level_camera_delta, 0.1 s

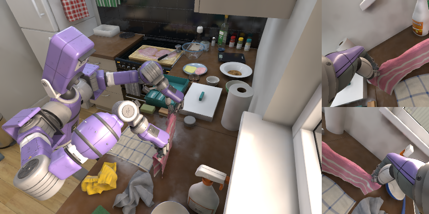R -29 584 415, 1 100 0, 96 -1 -29, 0, tips 15 41 124, 21 49 125, 5 47 125, -12 47 122. L 38 585 627, 1 100 0, -96 1 29, 0, tips 15 -36 125, 21 -49 125, 4 -47 124, -12 -47 122. Base. Camera 754, -3 66 75, 100 5 0

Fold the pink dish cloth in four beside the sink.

R487506503500500500500t506537479i497477488m500488493r500501500 L487507505500500501500t506460478i496524487m501509495r500500500
